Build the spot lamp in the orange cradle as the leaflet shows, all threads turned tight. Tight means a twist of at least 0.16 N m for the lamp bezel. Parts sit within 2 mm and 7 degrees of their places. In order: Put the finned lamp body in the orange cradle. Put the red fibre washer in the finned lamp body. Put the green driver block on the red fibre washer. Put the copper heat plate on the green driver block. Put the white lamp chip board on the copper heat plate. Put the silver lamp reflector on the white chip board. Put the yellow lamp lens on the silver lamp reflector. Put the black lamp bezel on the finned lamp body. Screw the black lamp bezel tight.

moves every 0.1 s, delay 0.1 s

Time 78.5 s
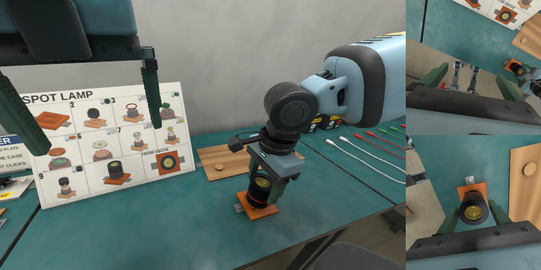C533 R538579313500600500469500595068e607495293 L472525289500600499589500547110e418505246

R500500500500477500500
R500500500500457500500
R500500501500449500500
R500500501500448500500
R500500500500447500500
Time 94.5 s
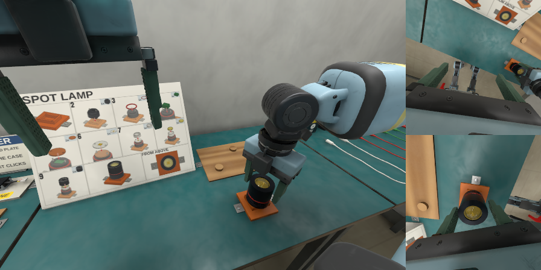C533 R538579313500600500562500422068e614516302 L472526289500600499589500546110e418505246

R500500500500500500484
hold
hold
R500500500500500500492
R500500500500504500500
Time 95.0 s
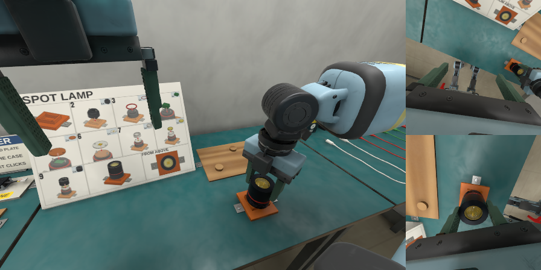C533 R538579313500600500563500422057e614516302 L472526289500600499589500547110e418505246

R500500500500522500500
R500500500500541500500
R500500500500549500500
R500500500500551500500e499495498
R500500500500551499500
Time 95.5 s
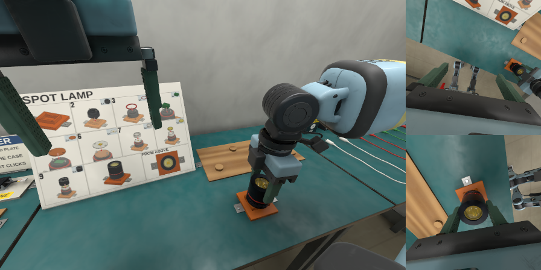C533 R538579313499600500507500400057e614514301 L472526289500600499589500547110e418505246

R500501500499551499500
R500501500499551500500e499495498
R501501500500551500500
R500501500499551500500
R500500499499551499500
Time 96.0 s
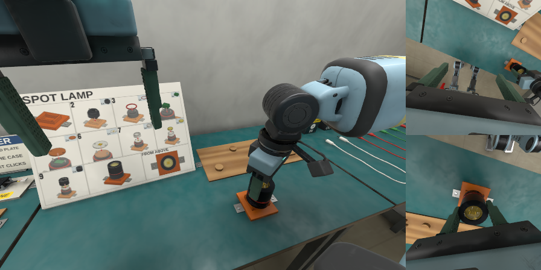C533 R538579313499600500422500438057e613510300 L472526289500600499589500547110e418505246

R500501499499551500500e497492497
R500501499499551500500
R500501500499551500500
R500501500499551500500e497492496
R500501500499552500500
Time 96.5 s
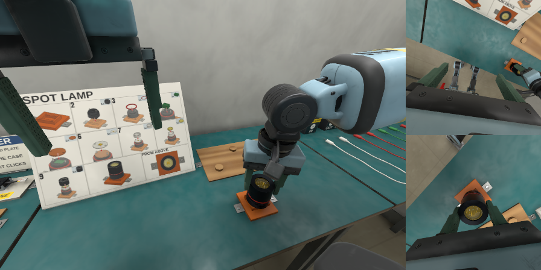C533 R538580313500600500404500528057e611505298 L472526289500600499589500547110e418505247

R500501500499549500500
R500500500500531500504
R500500500500512500504
hold
R501500500500502500500
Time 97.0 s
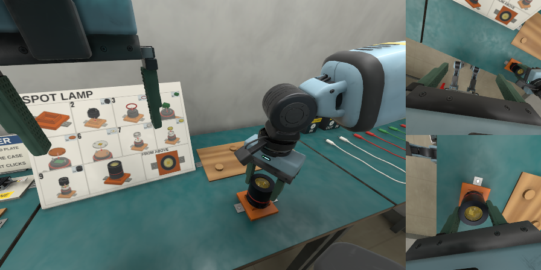C533 R538579313500600500433500574056e610501296 L472525289500600499589500547110e418505246

hold
hold
R501500500500502500523
hold
hold
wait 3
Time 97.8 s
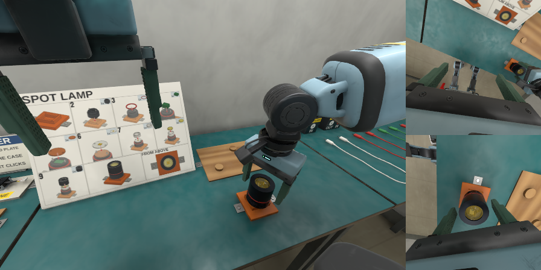C533 R538580313500600500434500575079e610501296 L472525289500600499589500547110e418505246

R500497500
R500491500
R500481500
R499469500
R500462500
R500461500
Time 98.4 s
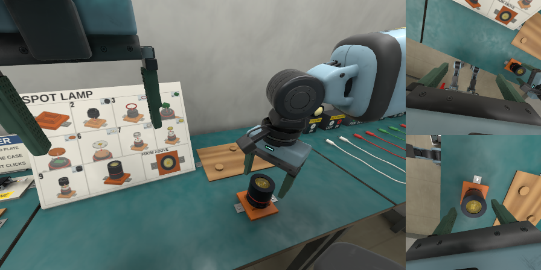C533 R538571313500600500434500575079e611499293 L472525289500600499589500547110e418505246

R500467500e501494493
R500477500
R500488500
R500495501
hold
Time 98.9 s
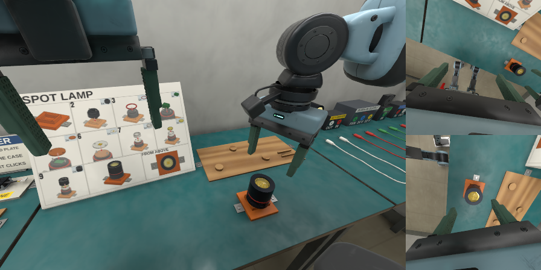C533 R538556313500600500434500575079e612496289 L472525289500600499589500546110e418505246

hold
hold
hold
hold
hold
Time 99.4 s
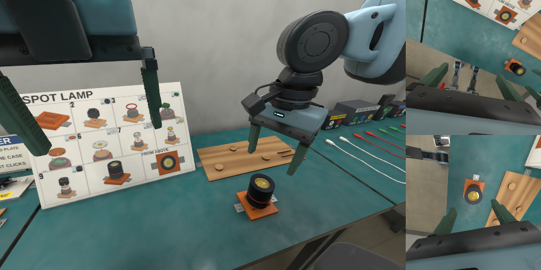C533 R538556313500600500434500575079e612495289 L472525289500600499589500547110e418505246

hold
hold
hold
hold
hold
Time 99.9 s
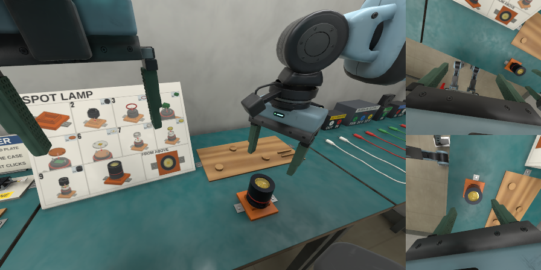C533 R538556313500600500434500575079e612495289 L472525289500600499589500547110e418505246

done
